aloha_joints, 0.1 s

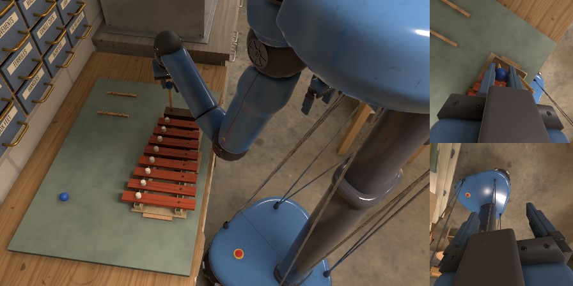R joints 4 -40 141 0 -101 1, 193 -224 127, 0 0 -100, -7 -100 0, 94. L joints 0 7 114 9 -102 -22, 524 180 195, 33 -15 -93, -43 -90 0, 26. Torso joints 770. Base. Camera -204 589 930, 46 -40 -79, -61 -79 4
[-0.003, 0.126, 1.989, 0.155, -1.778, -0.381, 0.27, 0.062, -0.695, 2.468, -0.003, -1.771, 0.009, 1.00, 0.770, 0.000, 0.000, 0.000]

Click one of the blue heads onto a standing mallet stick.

[-0.004, 0.123, 1.960, 0.152, -1.762, -0.379, 0.01, 0.053, -0.686, 2.468, -0.004, -1.782, 0.017, 1.00, 0.770, 0.000, 0.000, 0.000]
